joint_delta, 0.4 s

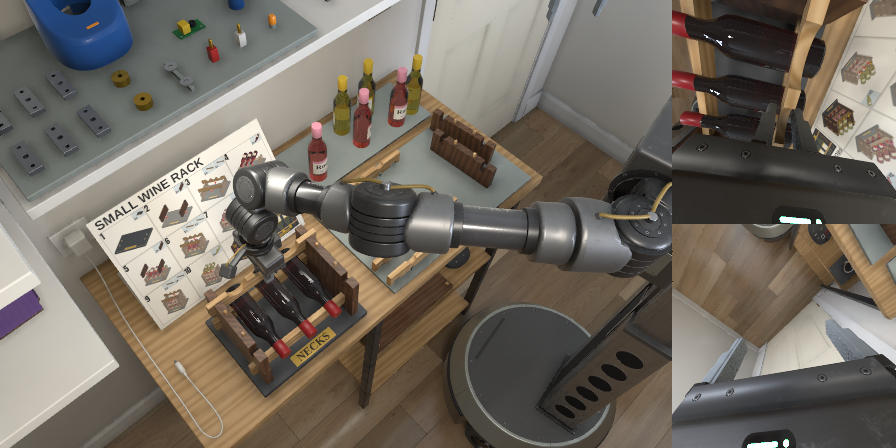R joints 141 54 -141 119 -71 21 -172, 431 -420 291, 0 0 -100, 68 74 0, 110. L joints 96 39 -129 43 -68 28 -2, 610 548 133, 0 0 -100, 98 -18 0, 22. Torso joints 875. Base. Camera 134 903 1216, 34 -42 -84, -78 -62 0

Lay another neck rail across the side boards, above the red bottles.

R501501500501500500500500 L527508502520478494499500 B500500500
